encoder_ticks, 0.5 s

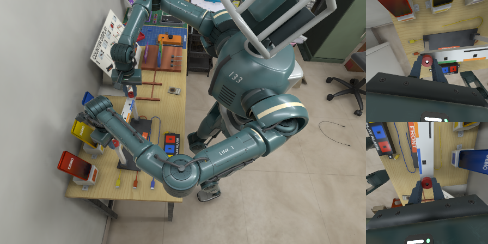R joints 106 39 -110 105 -80 78 162, 449 -157 214, 0 0 -100, 98 -17 0, 25. L joints 91 18 -91 75 91 -90 -163, 532 68 213, 0 1 -100, -65 -76 -1, 25. Torso joints 465. Base. Camera 409 456 906, -18 -51 -84, -97 24 6
3254,2491,800,3237,1135,2932,3896,25,3081,2256,1016,2903,3078,1025,190,25,465,0,0,2048

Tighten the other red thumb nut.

3255,2494,800,3242,1132,2928,3929,36,3084,2252,1012,2902,3075,1019,160,36,465,0,0,2048
